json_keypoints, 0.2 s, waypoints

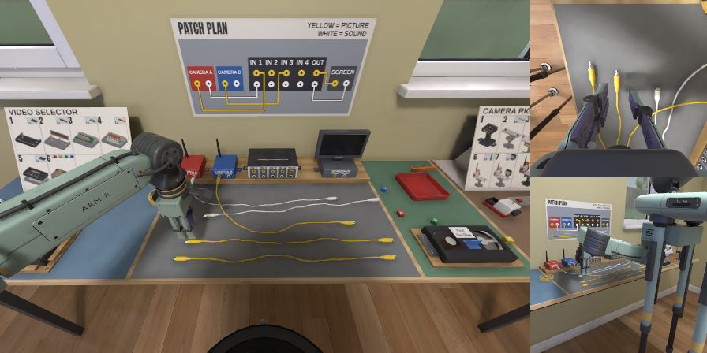R 578 207 79, 3 1 -100, 100 -1 3, 33. Base. Head 0 41. Camera 240 0 552, 76 0 -66, 0 -100 0
{"arm": {"points": [574.3, 206.7, 199.3, 551.5, 207.8, 78.5, 604.7, 207.2, 80.2]}, "base": [0.0, 0.0, 0.000], "head": [0.000, 0.714]}

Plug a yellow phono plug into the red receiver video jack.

{"arm": {"points": [574.0, 209.1, 198.4, 548.5, 208.3, 78.1, 601.7, 208.6, 78.6]}}
